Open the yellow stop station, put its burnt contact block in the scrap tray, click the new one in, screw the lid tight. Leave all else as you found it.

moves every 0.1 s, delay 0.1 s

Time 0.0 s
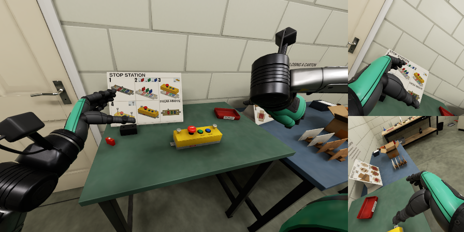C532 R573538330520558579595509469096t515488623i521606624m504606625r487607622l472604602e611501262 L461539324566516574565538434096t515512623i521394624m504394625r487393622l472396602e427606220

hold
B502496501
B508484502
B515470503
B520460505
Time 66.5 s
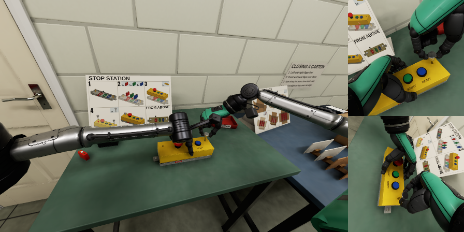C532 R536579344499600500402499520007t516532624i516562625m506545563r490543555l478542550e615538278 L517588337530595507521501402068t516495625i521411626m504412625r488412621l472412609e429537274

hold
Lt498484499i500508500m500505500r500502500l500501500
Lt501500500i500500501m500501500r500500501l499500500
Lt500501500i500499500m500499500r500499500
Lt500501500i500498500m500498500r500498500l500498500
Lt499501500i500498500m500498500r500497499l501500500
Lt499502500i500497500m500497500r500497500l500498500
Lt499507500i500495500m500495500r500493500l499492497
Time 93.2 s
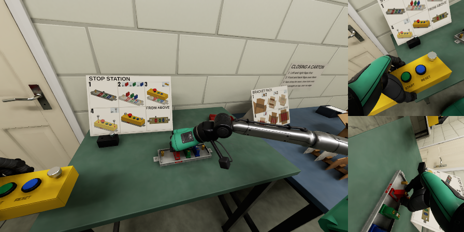C532 R505592333487587548403499475001t515535624i516558625m507545563r490542556l478542551e611541285 L414570280530595506521500402068t515495625i521412625m504412625r487412622l472411608e382537172

R500500500
R500501500499500501500 Lt499468496
R500503501499501501500
R501504501499501501500
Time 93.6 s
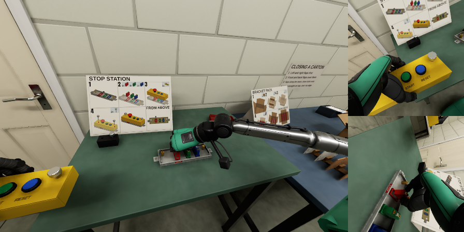C532 R505593333487587548403499475001t515535624i516558625m507545563r490542556l478542551e611541285 L414570280530595506521500402068t515495625i521412625m504412625r487412622l472411608e382537172

R500504500
R500504500 Lt500467496i500520499m501508500r501505499
R500504500
R501505500 Lt501466495
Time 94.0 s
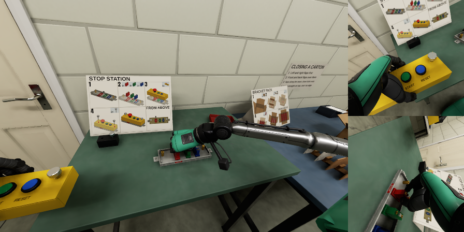C532 R505594333486587547403498476001t515535624i516558625m507545563r490542556l478542551e611541285 L414570280530595506521500402068t515495625i521412625m504412625r487412622l472411608e382537172

R500504500 Lt501464495i500521498m500509499l499502501
R500502500 Lt501462494i500522498r500506500
hold
Lt501463494l500501500
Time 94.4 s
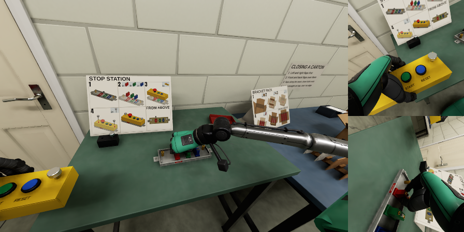C532 R505596333486587547403498476001t515535624i516559625m507545563r490542556l478542551e611541285 L414570280530595506521500402068t515495625i522412625m505412626r488412621l471411608e382537172

Lt501464495i499521498
R500501500t503522491i504478490r500501500
R500503500t504528488i505473487
R501505500t504528487i505472486
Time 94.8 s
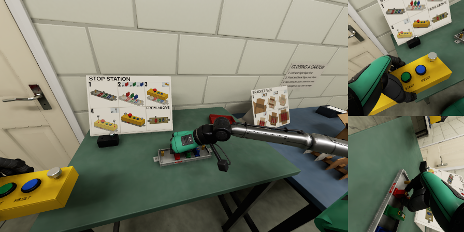C532 R505596333486587547403498476001t515536624i516559625m507545563r490543556l478542551e611541285 L414570280530595506521500402068t515495625i521412625m504412626r487413622l472411608e382537172

R501507499499500500500t504529487i504471485
R501509499
R501510500
R501511500
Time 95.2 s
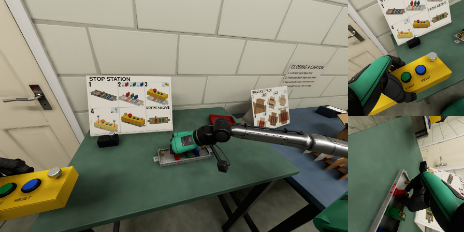C532 R505597333486587548403497476000t514536624i516559625m507545563r490543556l478542551e611542285 L414570280530595506521500402068t515495625i521412625m504412626r487413622l472411608e382537172

hold
hold
R501507501
R501503501
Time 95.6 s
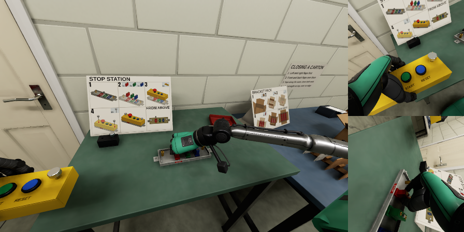C532 R505597333485587548403497476000t513536623i516558625m507545563r490543556l478542551e611542285 L414570280530595506521500402068t515495625i521412625m504412626r487413622l472411608e382537172

R500500500
R500497500
hold
Rt504529487
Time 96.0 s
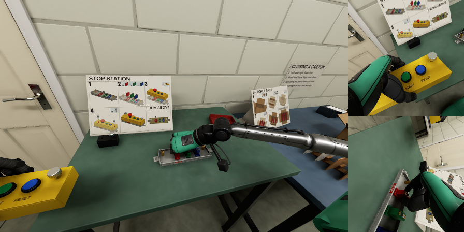C532 R505596333486587547403497476001t515536624i516558625m507545563r490543556l478542551e611541285 L414570280530595506521500402068t515495625i521412625m504412626r487413622l472411608e382537171

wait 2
Rt502522491i504477490
Rt500508498i501492498
Rt500499500i500501500
Rt500499500i499501500
Rt500499499i499502499
Rt500498499i499502499
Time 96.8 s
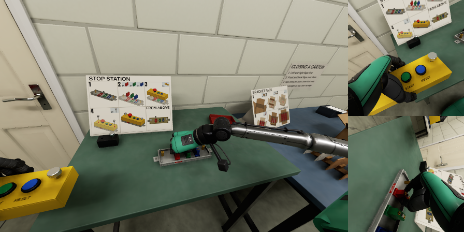C532 R505596333486587547403497476004t515534624i516560626m507545563r490543556l478542551e611541285 L414570280530595506521500402068t515495625i521412625m504412626r487413622l472411608e382537171

Rt500494500i499505500m500500502r500499501l500499501
Rt500493500i500507500r500500503l500500503
Ri500505501m500499507r500498506l500499504 Lt502464495i500520498m500508499r500505500l501501500
Ri500502500m500499504r500499503l501497504
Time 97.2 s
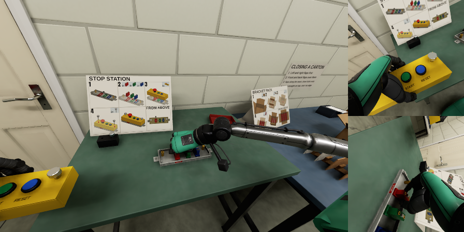C532 R505596333486587547403497476011t515529624i515565625m507545564r490542557l478541552e611541285 L414570280530595506521500402068t515495625i521412625m504412626r487413622l472411608e382537172

R501497500m500498505r500497504l501498505 L502499501
R501486500t500500501m500498504r500499505 L513500507
R500474500 L526500514
R501464500m499500502r500500502l500500502 L537501520t502466496l499501500
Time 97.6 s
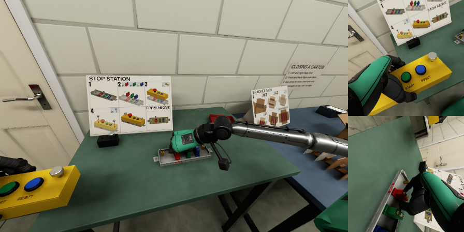C532 R506593333486587547403497476014t515526624i515567625m507542570r490540563l478539558e611541285 L416570281530595506521500402068t515495625i521412625m504412626r487413622l473412608e381537174

R503458501m499501502r500500501 L543501524
R509461503498498499500 L547501526l499500500
R516468506496494498500i500501500 L547501526l500499500
R524478509494490496500m500501501 L547501526t501465495e500496565
